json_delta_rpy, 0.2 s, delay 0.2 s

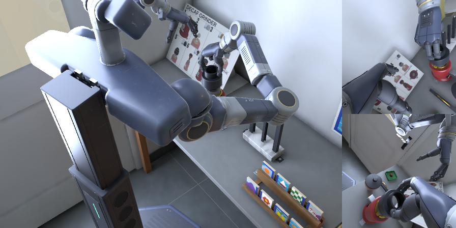R 473 5 1039, 0 0 -100, -9 100 0, 49, tips 15 14 124, 24 78 125, 6 79 125, -10 42 56, -22 42 51. L 517 188 1094, 0 0 -100, -83 56 0, 96, tips 15 12 123, 21 -106 124, 4 -106 125, -13 -107 122, -28 -104 102. Base. Camera -432 -672 1981, 48 50 -72, 65 -75 -8

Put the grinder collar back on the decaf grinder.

{"right": {"position": {"x": 0.4, "y": 0.1, "z": -1.0}, "rotation": {"roll": -0.1, "pitch": 0.1, "yaw": 0.2}, "grip": 0.36}}
